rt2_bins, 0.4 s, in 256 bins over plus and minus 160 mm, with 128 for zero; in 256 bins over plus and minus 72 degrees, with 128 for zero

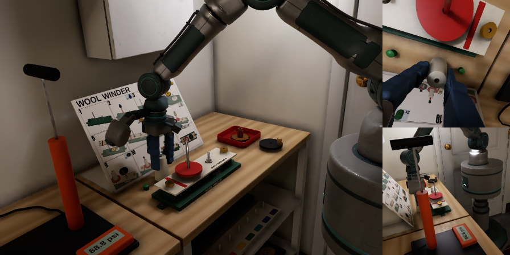R 562 350 59, 0 9 -100, -5 99 9, 37. Base. Camera -129 870 517, 66 -65 -37, -71 -70 -6

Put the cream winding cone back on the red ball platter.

0 114 125 188 128 128 128 187 128 128 128
